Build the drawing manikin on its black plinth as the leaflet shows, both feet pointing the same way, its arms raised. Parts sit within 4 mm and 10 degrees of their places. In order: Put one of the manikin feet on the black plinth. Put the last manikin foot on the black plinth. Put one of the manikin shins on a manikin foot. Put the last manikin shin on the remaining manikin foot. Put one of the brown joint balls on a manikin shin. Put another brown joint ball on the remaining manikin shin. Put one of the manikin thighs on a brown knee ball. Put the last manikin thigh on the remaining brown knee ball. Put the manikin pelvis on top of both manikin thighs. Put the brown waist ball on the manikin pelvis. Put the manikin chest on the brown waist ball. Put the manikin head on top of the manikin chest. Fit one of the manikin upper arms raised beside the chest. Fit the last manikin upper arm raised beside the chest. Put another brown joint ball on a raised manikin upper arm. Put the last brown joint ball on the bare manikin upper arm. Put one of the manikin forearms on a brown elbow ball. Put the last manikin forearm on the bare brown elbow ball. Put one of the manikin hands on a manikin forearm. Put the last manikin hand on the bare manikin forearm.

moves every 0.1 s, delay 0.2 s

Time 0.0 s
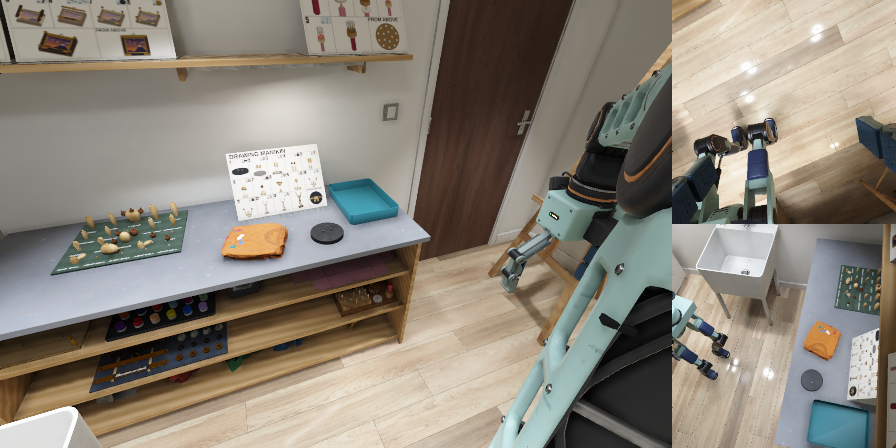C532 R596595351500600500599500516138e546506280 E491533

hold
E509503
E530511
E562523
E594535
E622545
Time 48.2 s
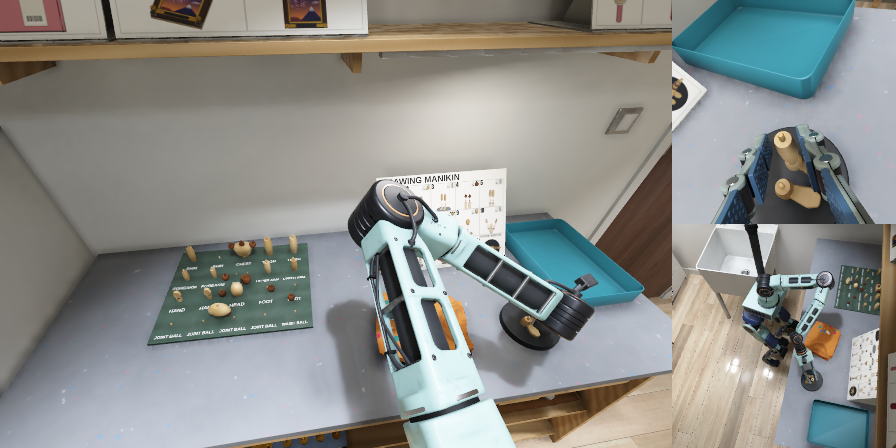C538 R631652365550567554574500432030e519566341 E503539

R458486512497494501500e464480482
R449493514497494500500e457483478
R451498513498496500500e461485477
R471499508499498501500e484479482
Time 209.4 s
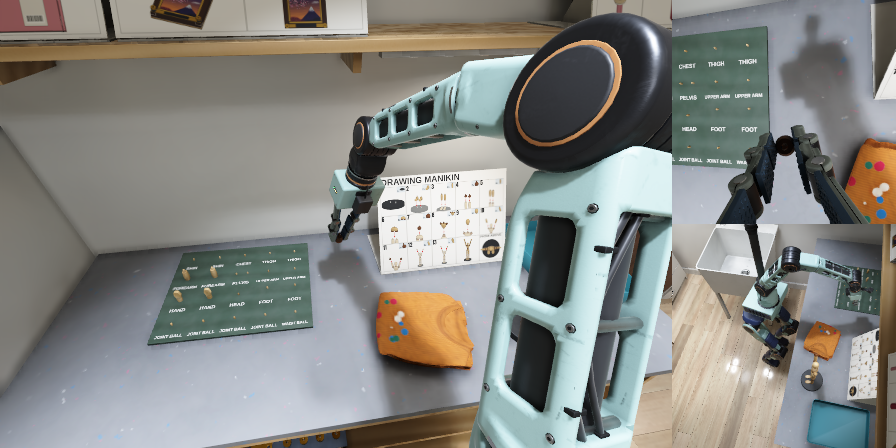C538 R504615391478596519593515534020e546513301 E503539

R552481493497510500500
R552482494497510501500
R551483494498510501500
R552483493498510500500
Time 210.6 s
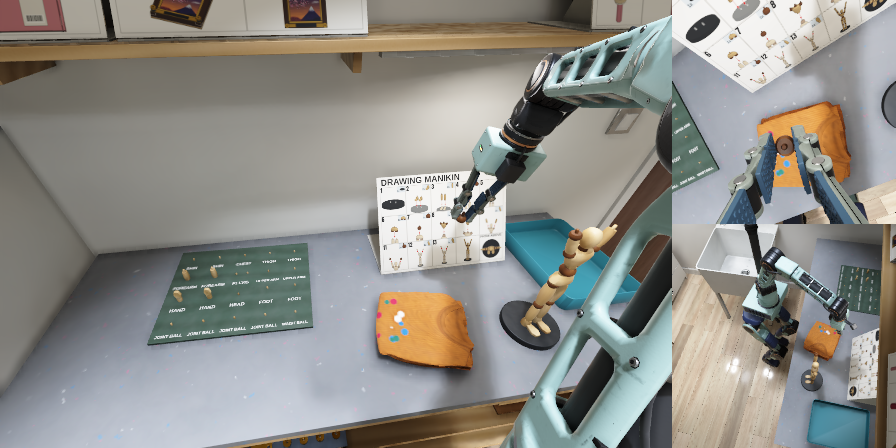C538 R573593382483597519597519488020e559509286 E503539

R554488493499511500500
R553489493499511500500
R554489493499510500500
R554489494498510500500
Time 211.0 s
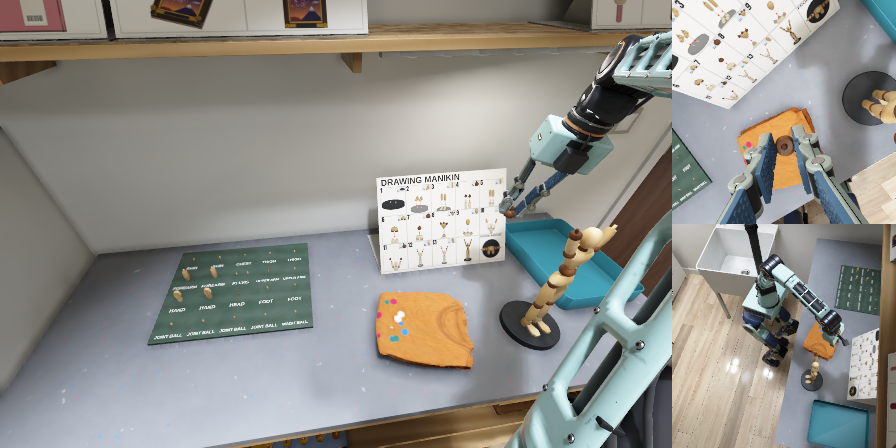C538 R596587379485597519594520473020e566512288 E503539

R554489494498510500500
R553489493499509500500
R553491493500509501500
R551494493499509501500
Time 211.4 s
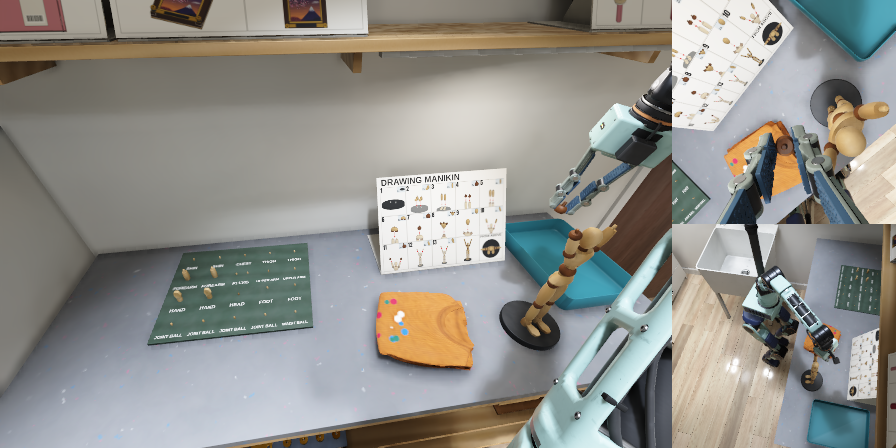C538 R620582376487597518589520458020e576519293 E503539

R537502495499508500500
R521508496499507500500
R508505498
R503502500
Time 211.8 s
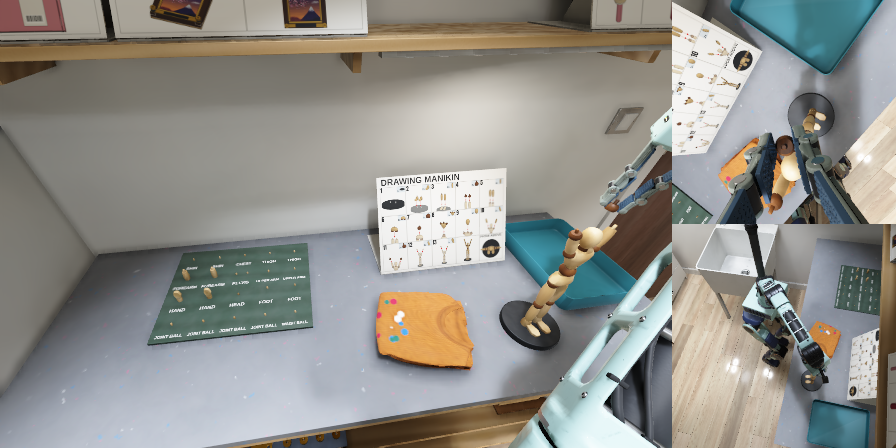C538 R640580373488597519582521447020e588532299 E503539

R500500501500500499500
hold
hold
R501503495501500500500
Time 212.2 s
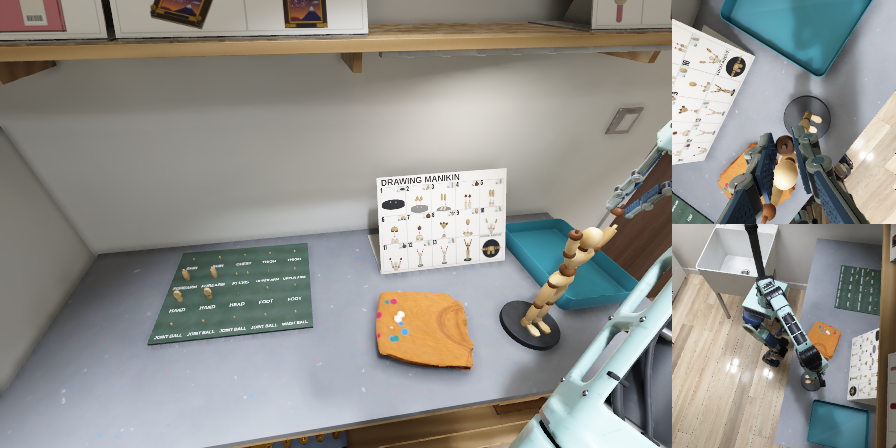C538 R643581372489598519580520444020e589533299 E503539

R502505491
R501504490
R500503493
R500503496
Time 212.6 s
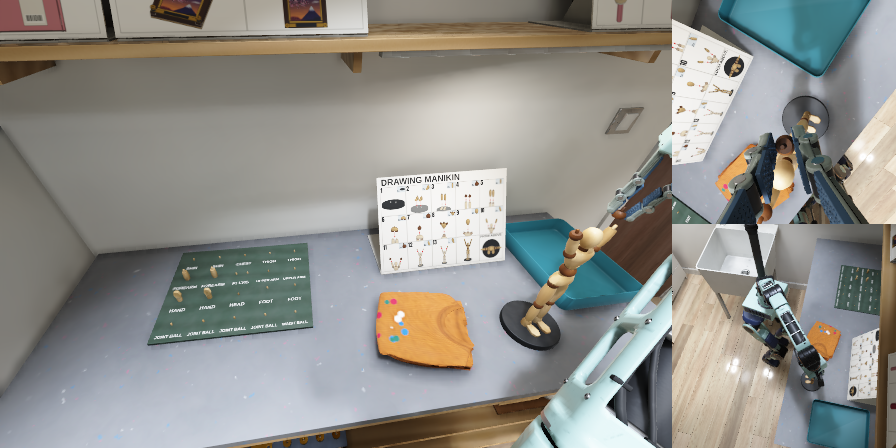C538 R643582371489597520580520444020e588530297 E503539

R499503498
R499505499
R499505500501500500500
R499505500
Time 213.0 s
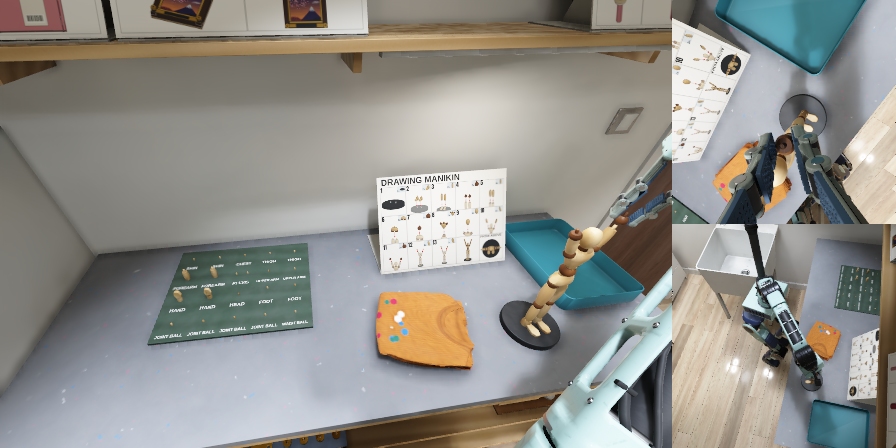C538 R643584368489597520580520444020e588528294 E503539

R498504499
hold
R500501500
hold
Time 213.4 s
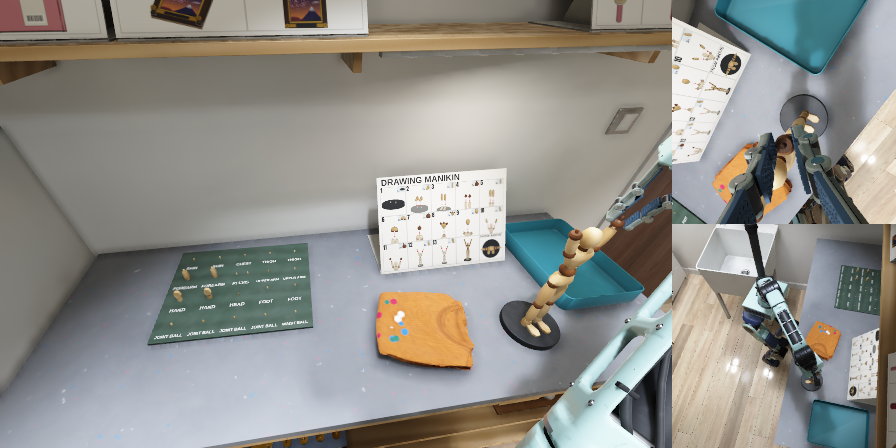C538 R642586368489597521580521444020e587527293 E503539

hold
hold
R499502500
R499503499e502499497
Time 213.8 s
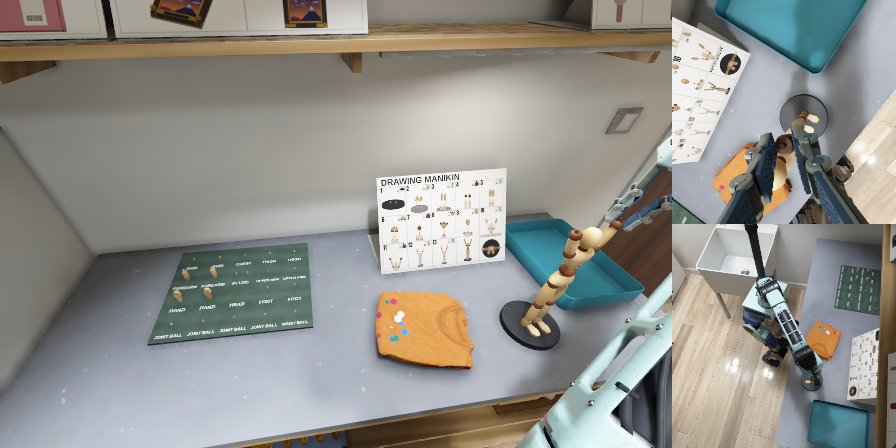C538 R642586368489597521580521444020e587527293 E503539

R499503499e503499497
R500502500500500500511
hold
hold
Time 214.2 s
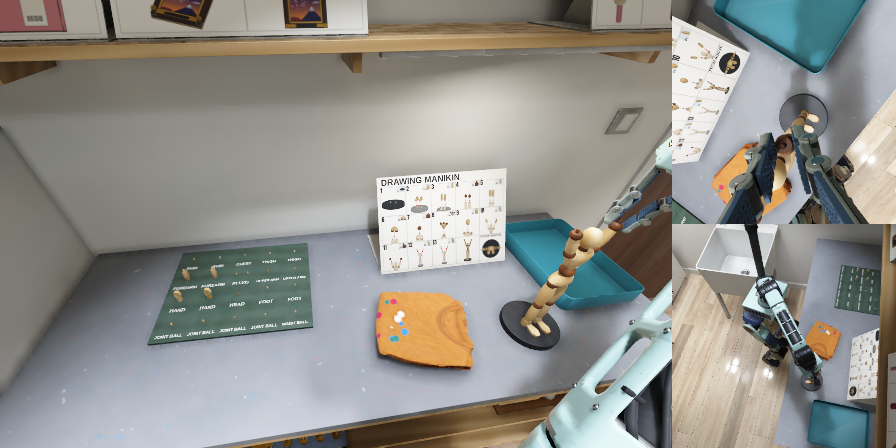C538 R642587368489597521580521444020e587526292 E503539

hold
hold
hold
R503489501
R503478502500499500500
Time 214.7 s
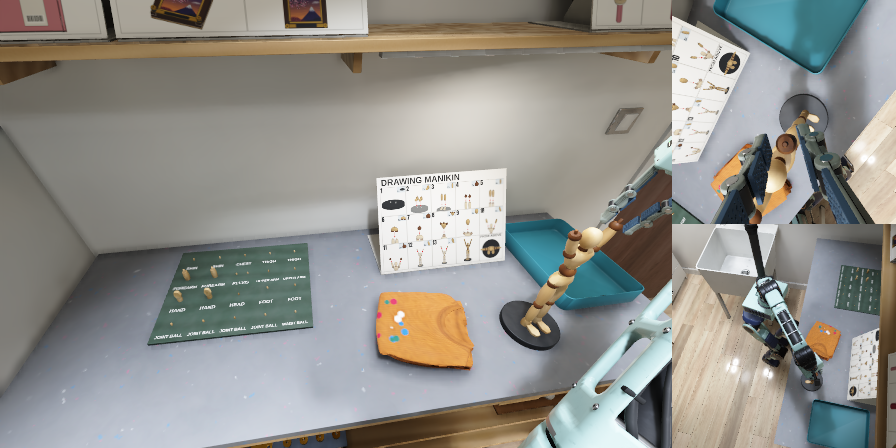C538 R642587368489597520581521444031e587526292 E503539

R490472505502496500500
R473472508503493499500
R458479509503493498500
R450490509502494499500
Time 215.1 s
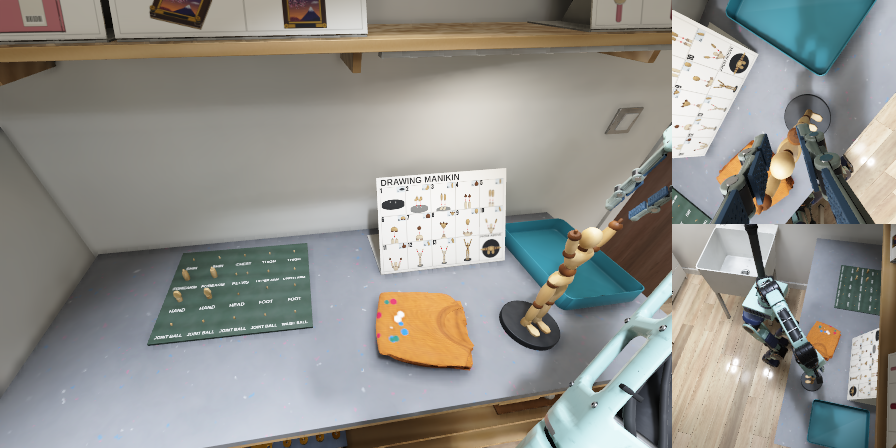C538 R639578370488597522583522448031e587527293 E503539

R446498509502495500500
R447501508502495499500
R446501507502495499500
R446500508502495500500
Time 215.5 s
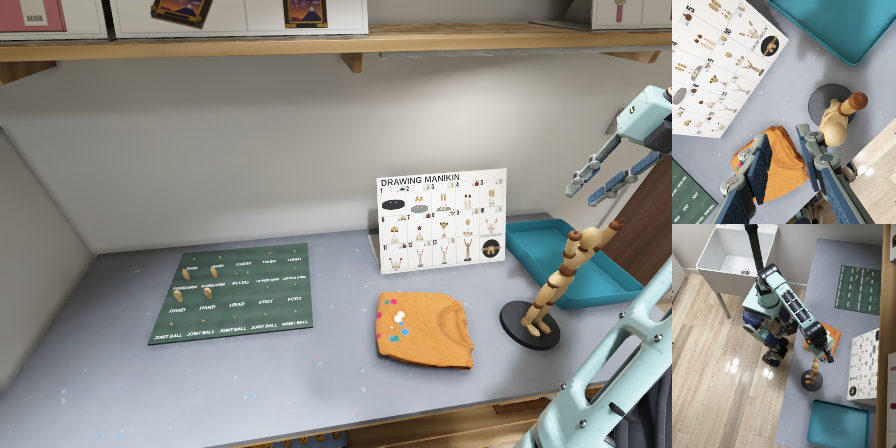C538 R618574374489596524587521456031e575516288 E503539

R447501508502495500500
R446501508502495499500
R445501508503495499500
R446501508503495499500
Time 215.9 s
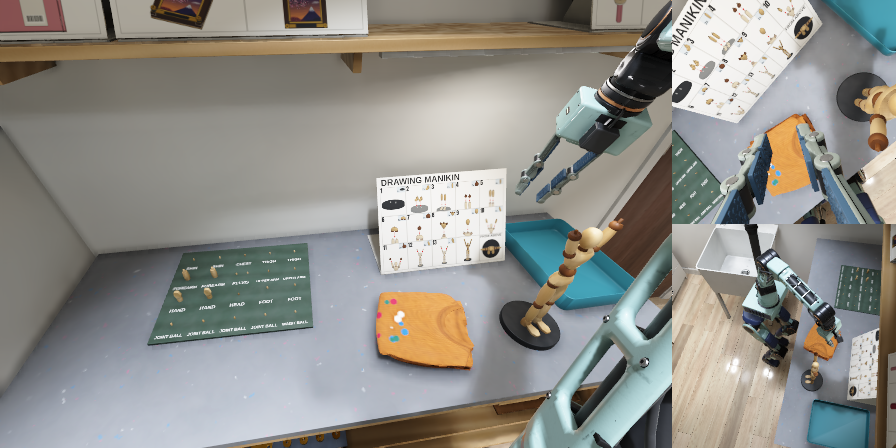C538 R595575377488596526591521464031e562509282 E503539

R447503508502495500500
R446504508502495499500
R447506508502495499500
R447507508502495499500
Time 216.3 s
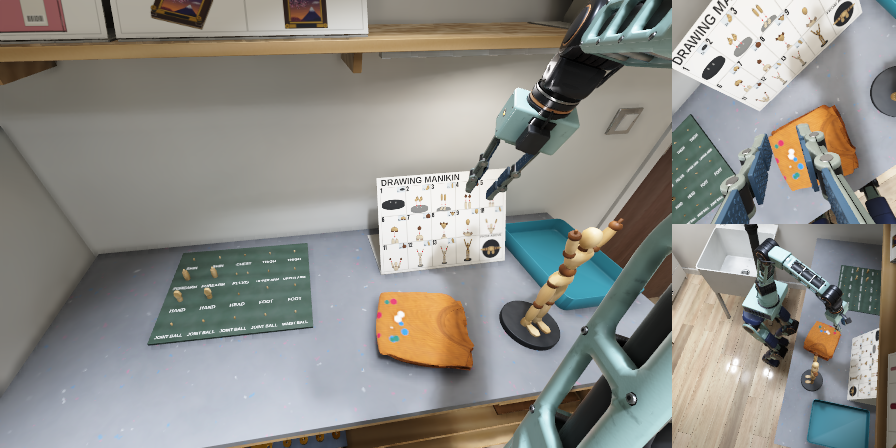C538 R571576380488595529593521471031e552505277 E503539

R448508508502494499500
R448509508503494499500
R448511508503495499500
R447513508503495499500
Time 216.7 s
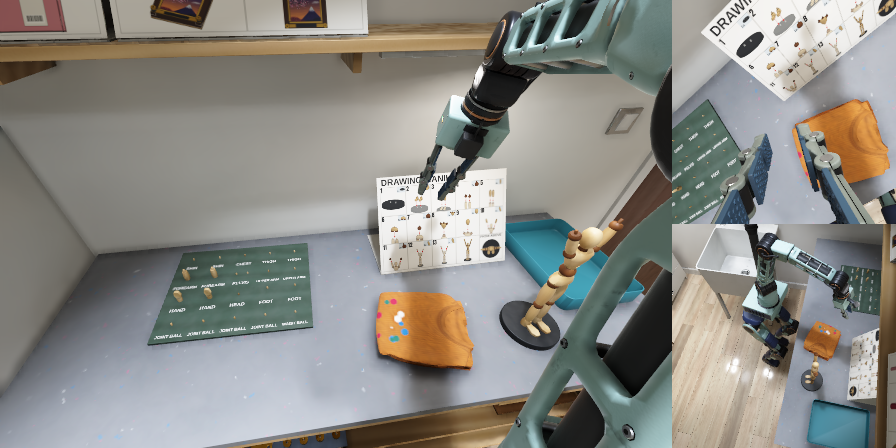C538 R548579384488594531596519480031e545503275 E503539

R448514508502495499500
R449515507502495499500
R449517508503495499500e499503512
R449518508503495499500
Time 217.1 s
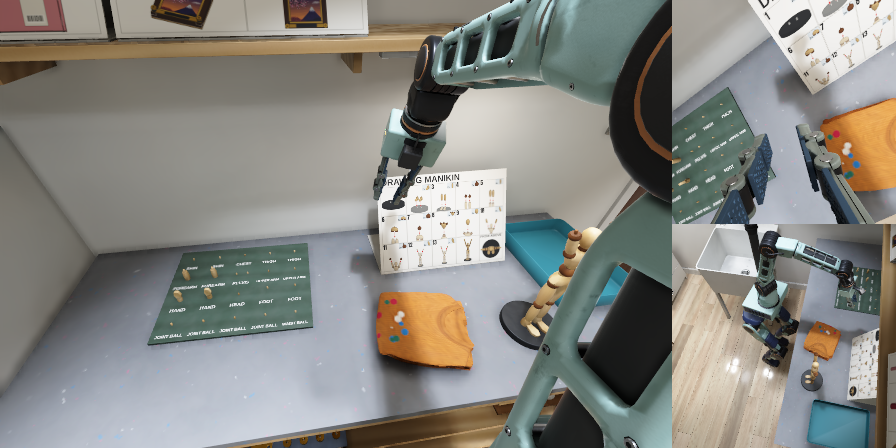C538 R525585387487593533598518487031e542503277 E503539

R451519508503495499500
R449521508503494499500
R450522507503495499500
R452523507503495499500
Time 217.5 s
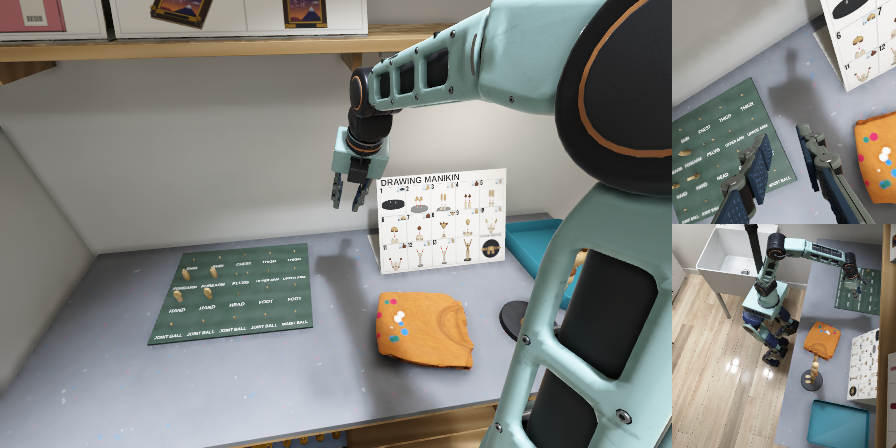C538 R503593390487592536599516495031e540505283 E503539

R453524507503495498500
R453525508503495498500
R453526508503495499500
R454527507503495499500
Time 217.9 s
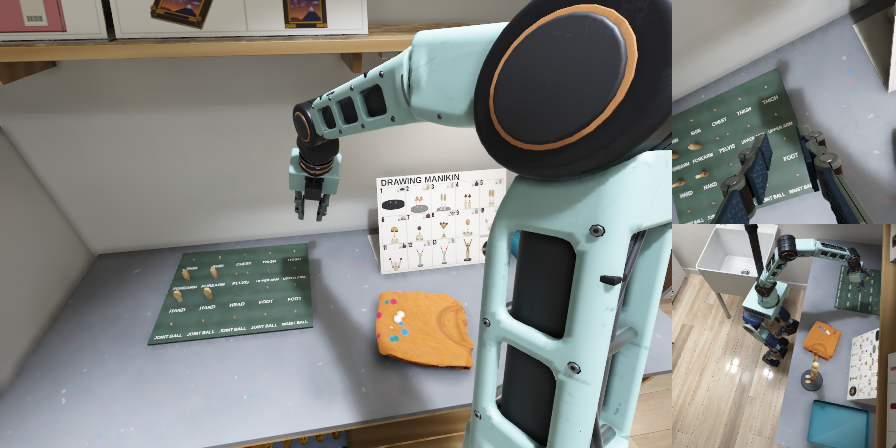C538 R482604393487591538599513503031e535509294 E503539

R455528507503495499500
R454528507503495498500
R453528507503496498500
R454527507503496498500e471523521
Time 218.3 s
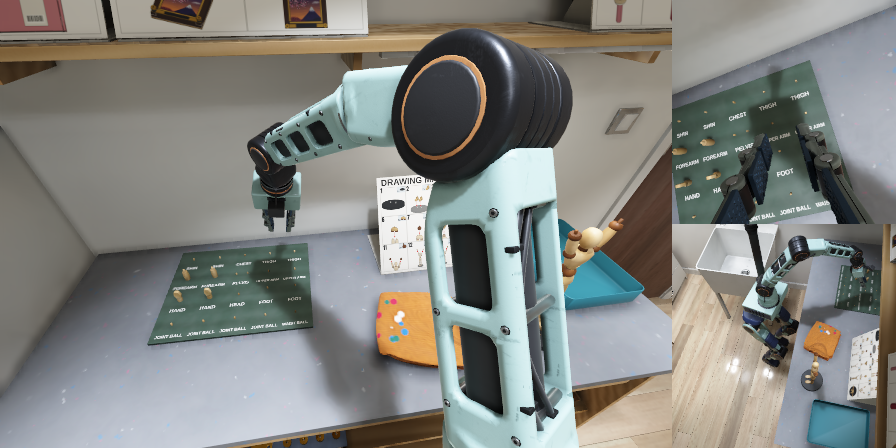C538 R461616396486590541599511511031e525516305 E503539

R455527507503495499500
R455528508503495499500
R454528508503495498500
R454527508503495498500
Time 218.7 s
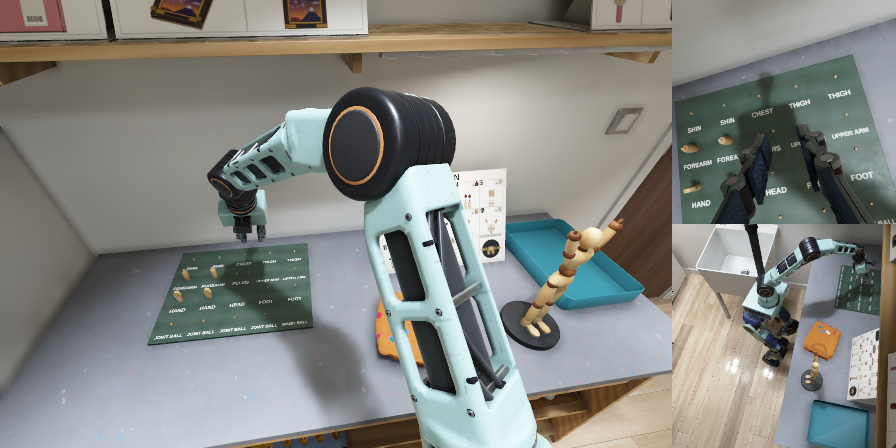C538 R441628399485589543598507518031e512526314 E503539

R456527508503496499500
R457528508503497499500
R457531507503496499500
R461532507503496499500
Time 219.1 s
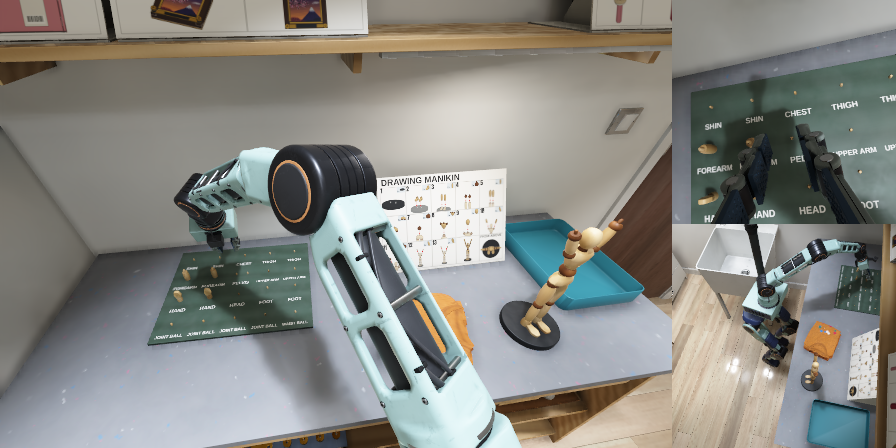C538 R421640402486588545597504524031e496541320 E503539

R474526506503497499500
R486519504502497499500
R495510502
hold
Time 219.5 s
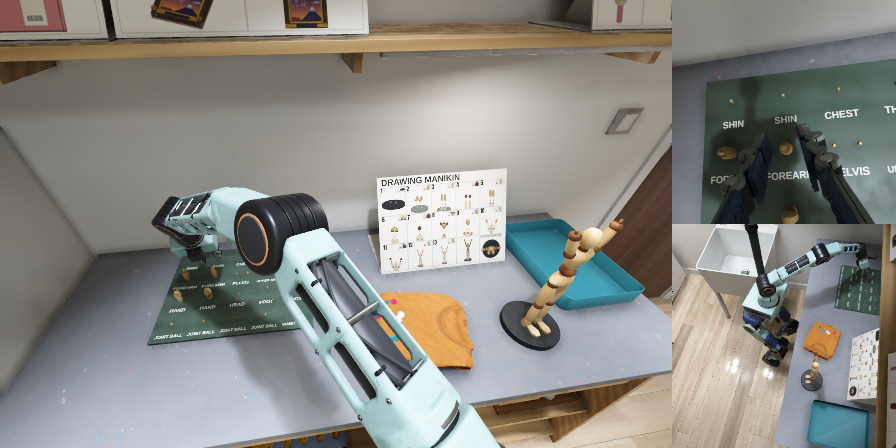C538 R407652404485587547596500529031e484558322 E503539

hold
hold
hold
hold
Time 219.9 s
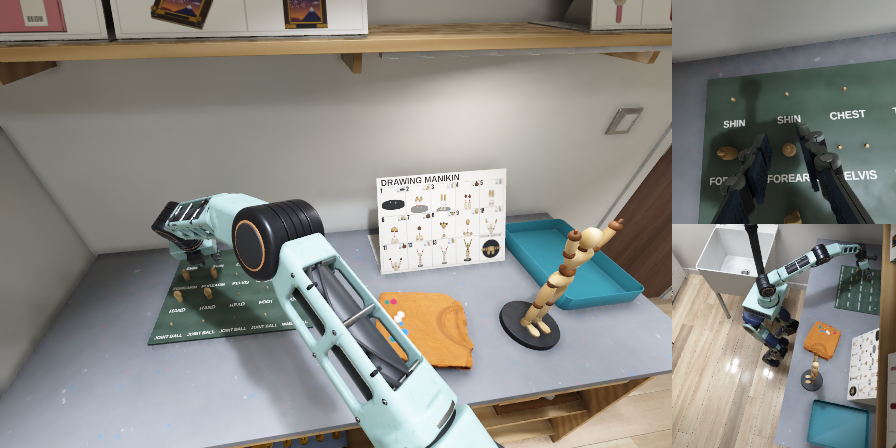C538 R406654404485587547595500530031e482561322 E503539

R500509501
R499518501
R499524500
R500523500
R500518500
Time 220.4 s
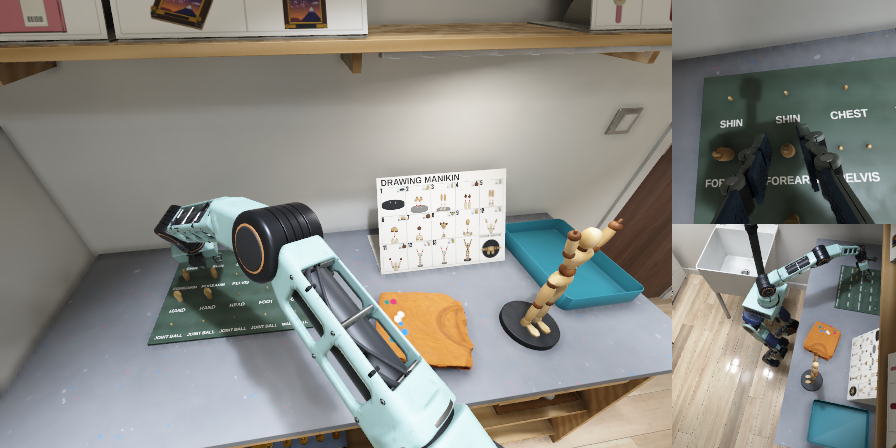C538 R406658404485587547595500530031e481563323 E503539

R500511500
R500504500
hold
hold
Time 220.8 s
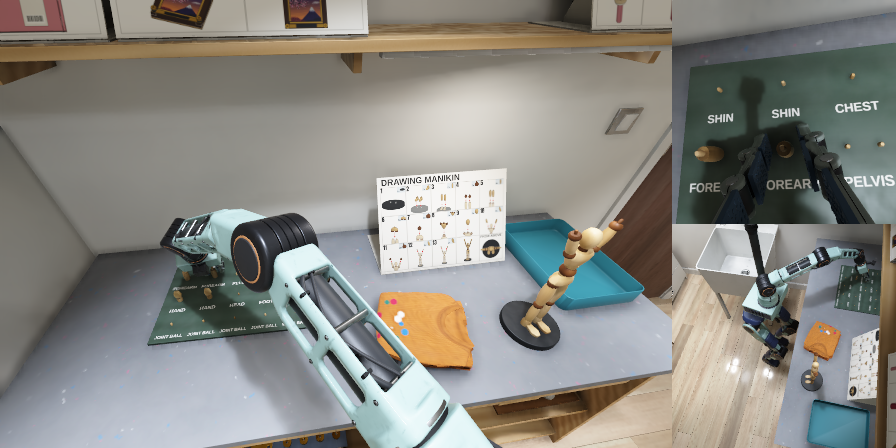C538 R406666404485587547595500530031e480567323 E503539

R500500500500500501469
hold
hold
hold
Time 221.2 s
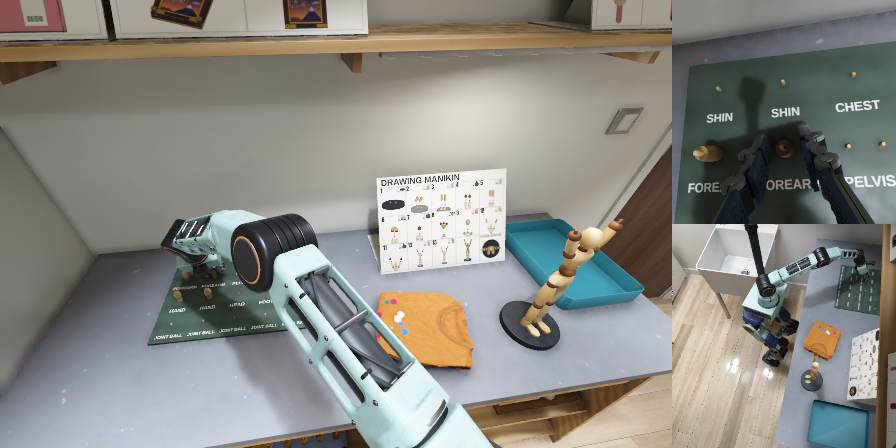C538 R406666404484587547595501530030e480567323 E503539

hold
hold
hold
hold
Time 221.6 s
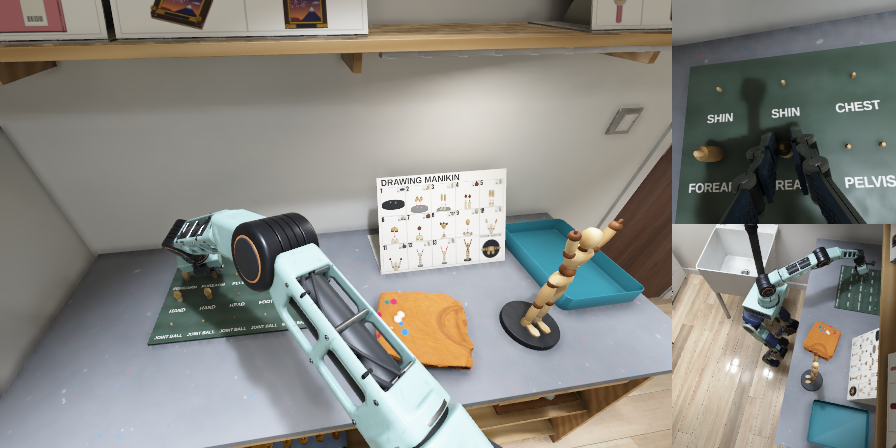C538 R406666404484587547595501530016e480567323 E503539

R501488500500501500500
R503475499500502500500
R515465498499504501500e516470499
R529463496497506502500
R541467495497505502500
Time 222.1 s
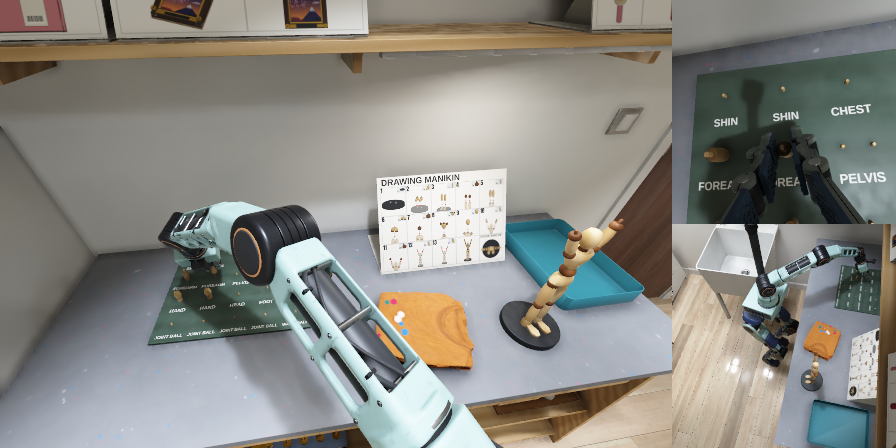C538 R407659404485587547596501528016e481563322 E503539

R547473493497505502500
R551479493497505501500
R553482493497505501500
R553483492498505501500
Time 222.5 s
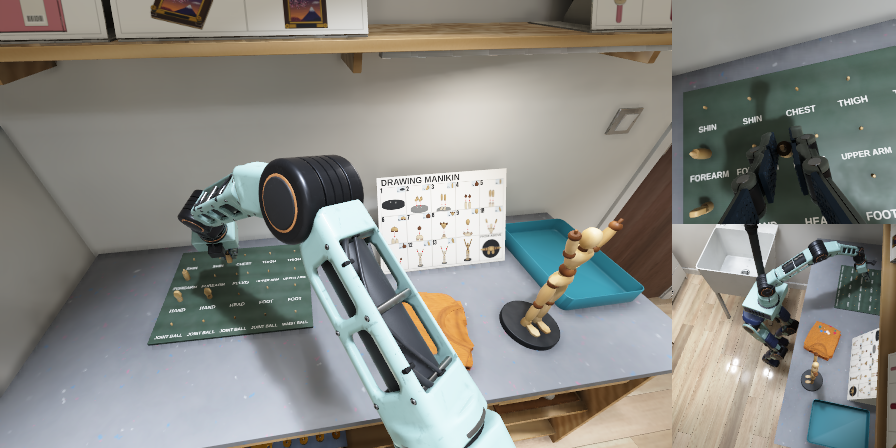C538 R425645402485588546598506520016e493544321 E503539

R553483492498505501500
R553483492497506501500e536473489
R553483493497506502500
R553483493497506502500
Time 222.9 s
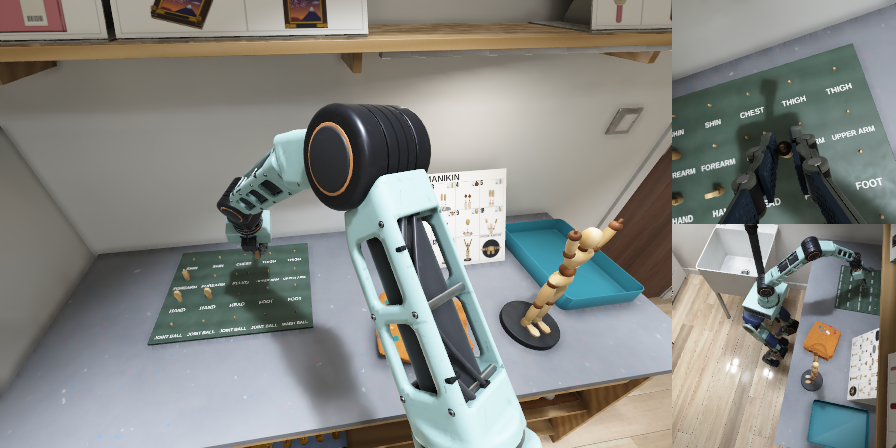C538 R448638399486588545599508513016e507529315 E503539

R552483492498505501500
R551483493498505501500
R552483493497505502500
R552483493497505501500
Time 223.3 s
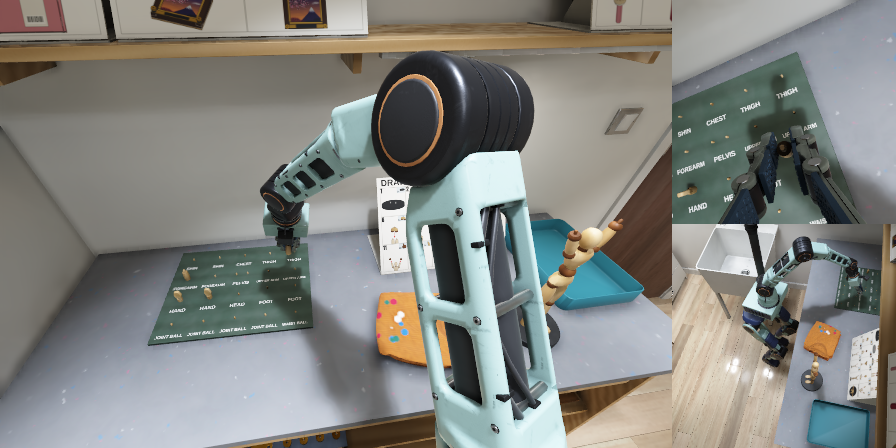C538 R471630395488589544599511505016e522519309 E503539

R552483493498505501500
R552483492498506501500
R552483492498506502500
R551483493498505502500
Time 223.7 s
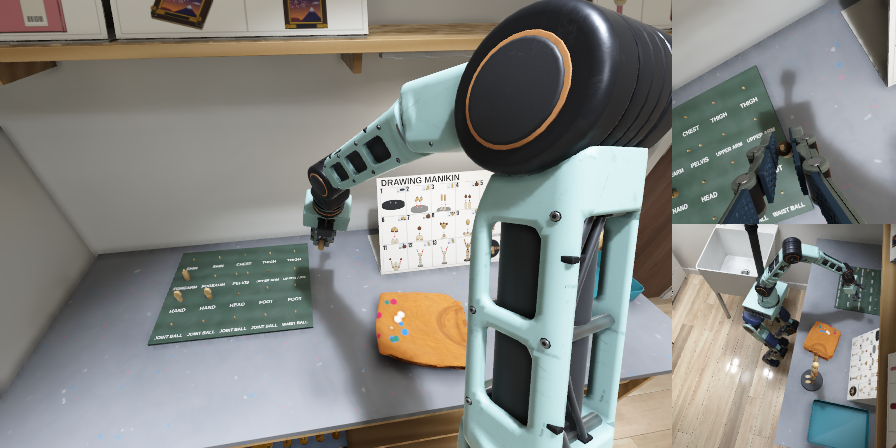C538 R493623392489590542599514497016e535512300 E503539

R552483494498505501500
R553483493498505501500e518494479
R552483493498505501500
R552483493498506501500
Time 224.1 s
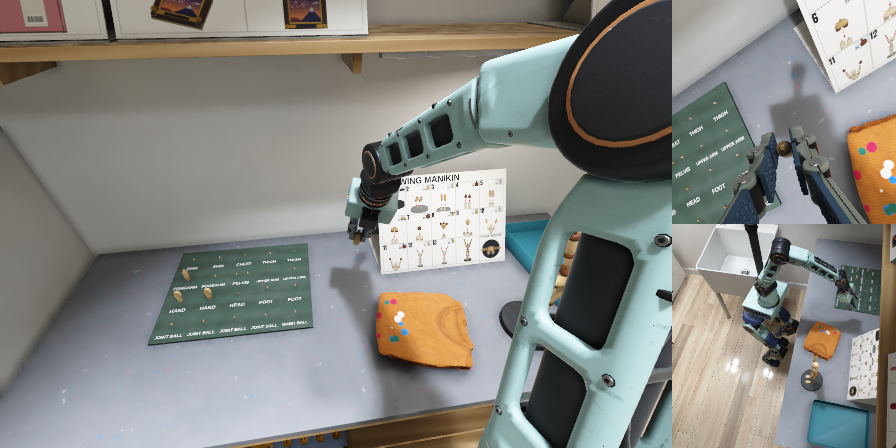C538 R516615389489591541598516489016e544507289 E503539

R551483493498506502500
R552483493498506502500
R552483493498505501500
R552483493498505501500
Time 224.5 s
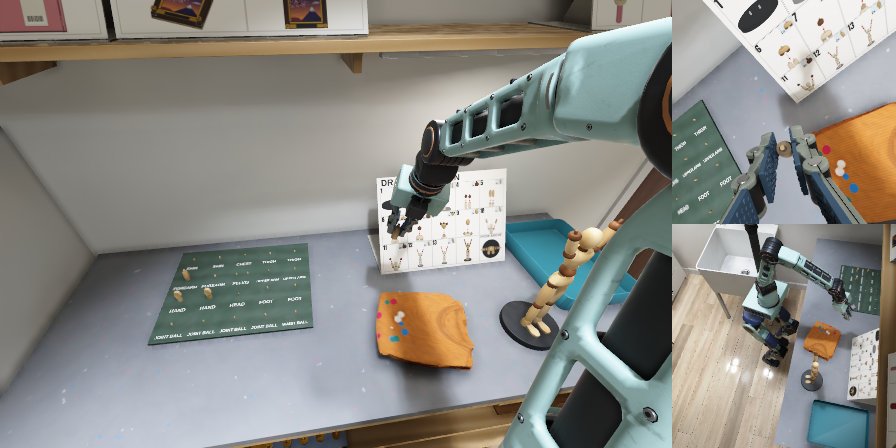C538 R539607386490591539596519480016e549505280 E503539

R552483493498506501500
R553483492498506501500
R552484493498505501500
R551484493499505501500
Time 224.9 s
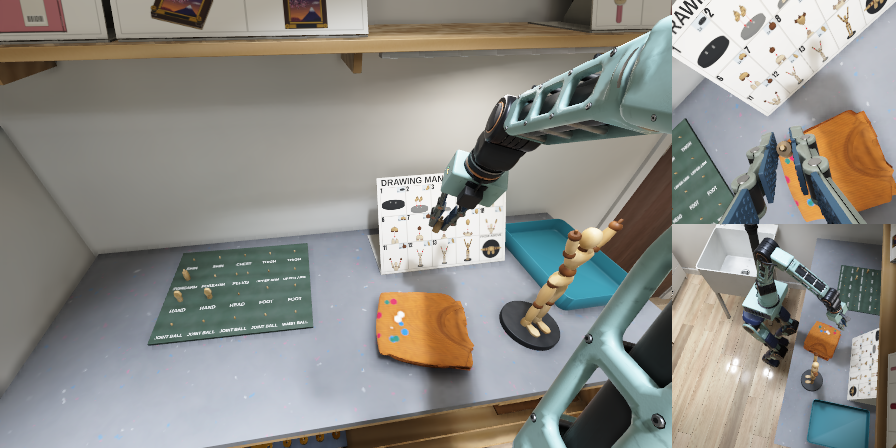C538 R562600383491592538594520472016e552505276 E503539

R552483493499506501500e516504498
R552483492498506501500
R552484493498505501500
R552483494499505501500
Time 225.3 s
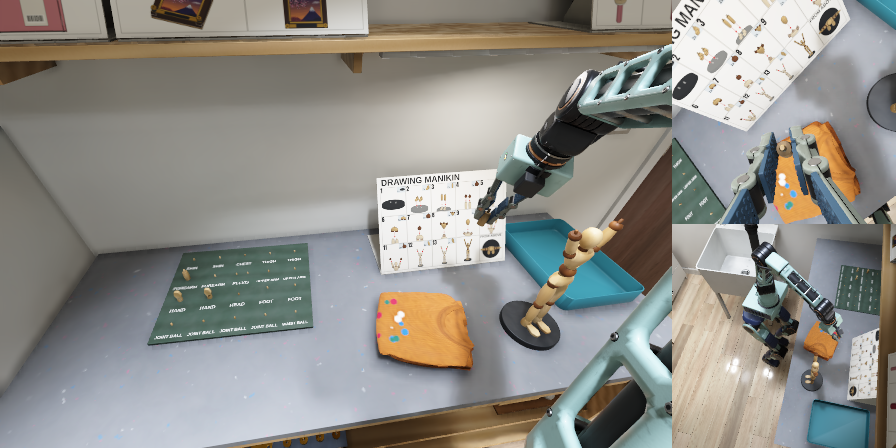C538 R585592380493593536591521464016e557505275 E503539

R552483493499506501500
R552483493499506501500
R552483493499506501500
R552484493499505501500
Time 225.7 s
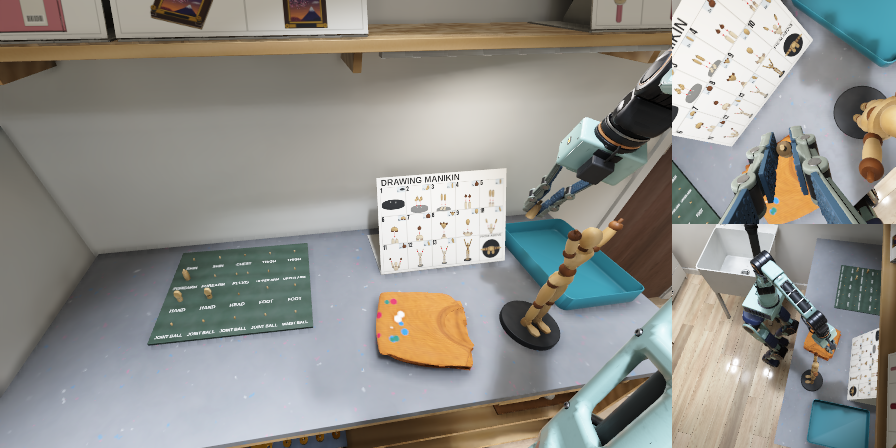C538 R607585377493594535587523456016e566509277 E503539

R552484493499505500500
R552486493499505500500
R549489493499505501500
R536497494499504501500
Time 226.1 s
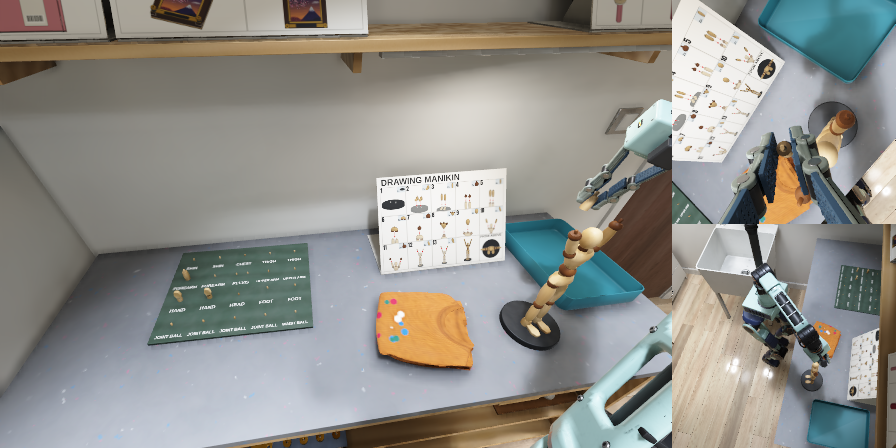C538 R630577374494594534583523449016e577515281 E503539

R522504495499504500500
R509504498
hold
hold
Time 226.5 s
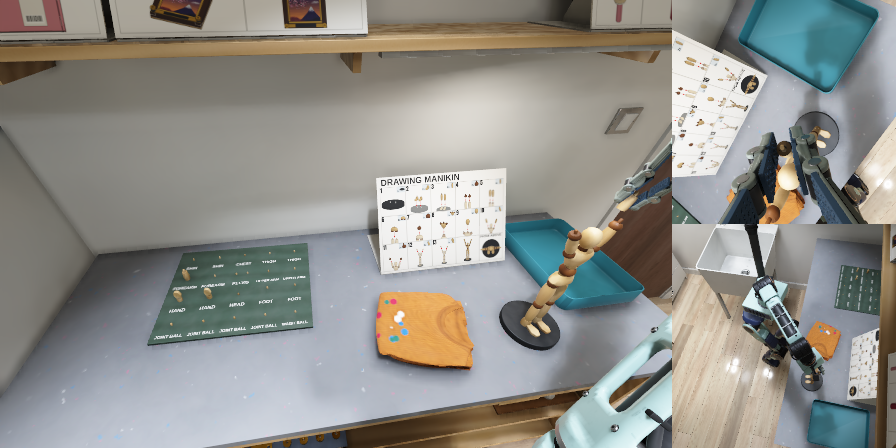C538 R644576371495594533580523444016e586523286 E503539

hold
R502502498
R504505496
R505506496500499501500
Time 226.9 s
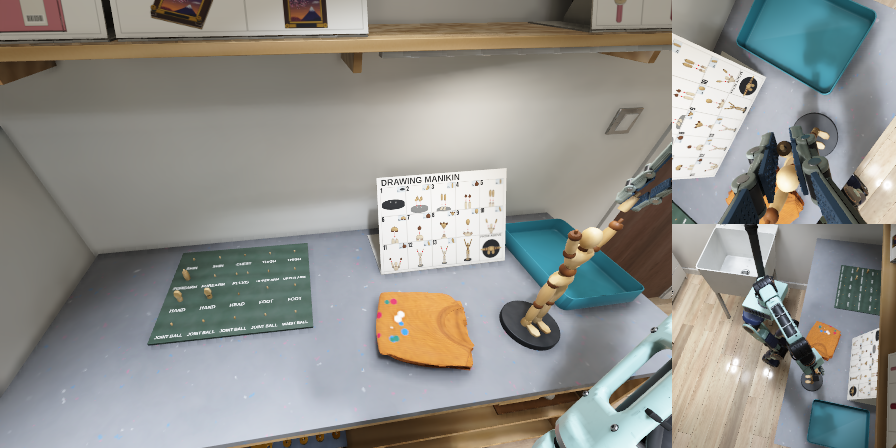C538 R644577371495594533580523444016e587523286 E503539

R504505498
R502504499
R500503499499500500500
R499503499e502500497
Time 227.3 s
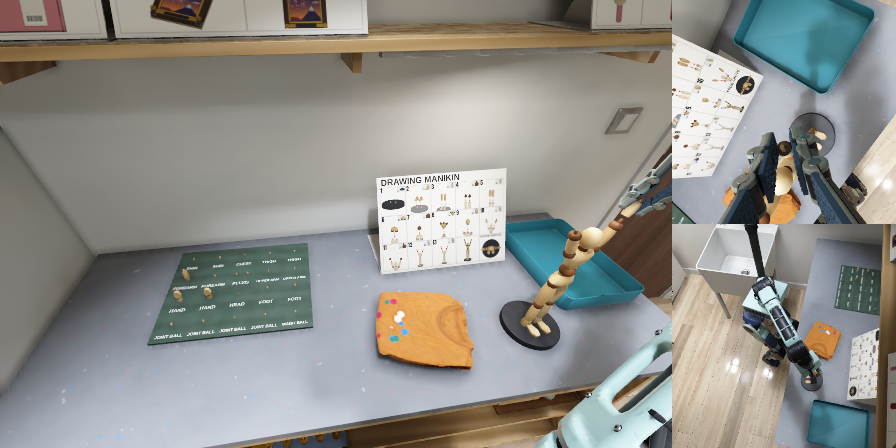C538 R646579370494594532580524445016e588523285 E503539

R498505500
R498506499
R498505499
R499502500
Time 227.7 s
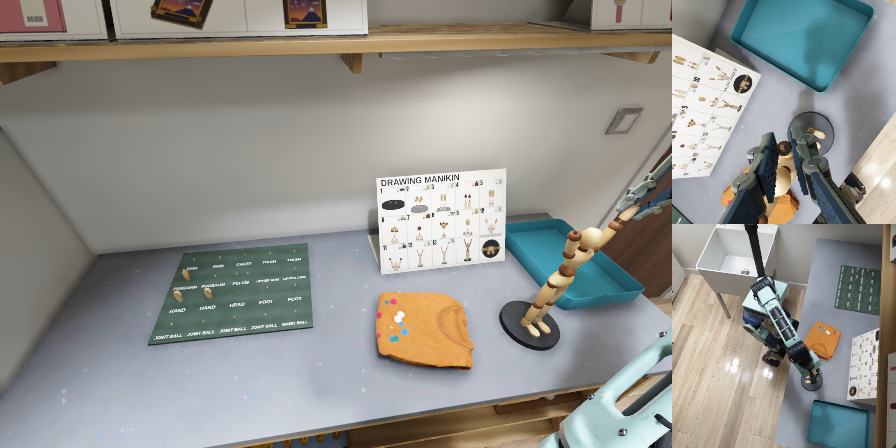C538 R645581370494595532580523444016e588524285 E503539

hold
hold
hold
R499502500
R498504500
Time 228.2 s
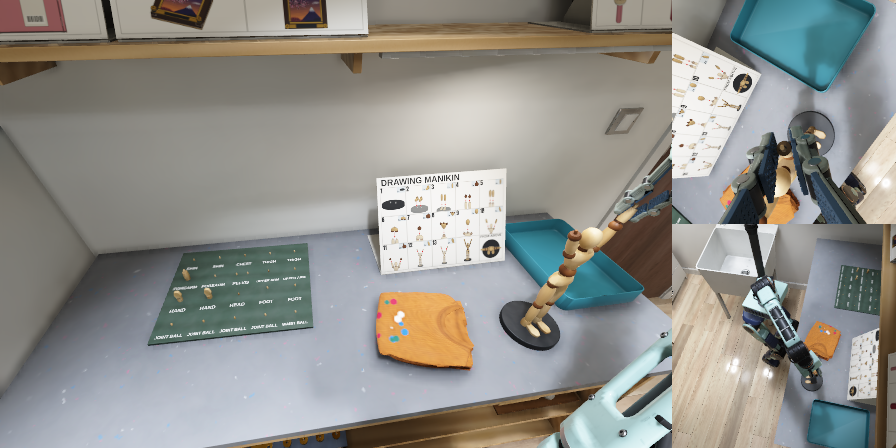C538 R645582369494595532580523445016e588523284 E503539

R499503499
R500501499500500500510
hold
hold
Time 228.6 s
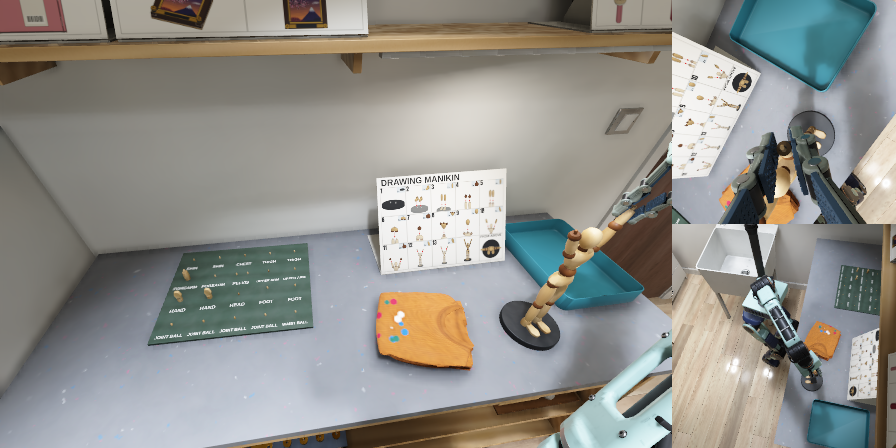C538 R645583369494595532580523445016e588523284 E503539

hold
hold
hold
hold
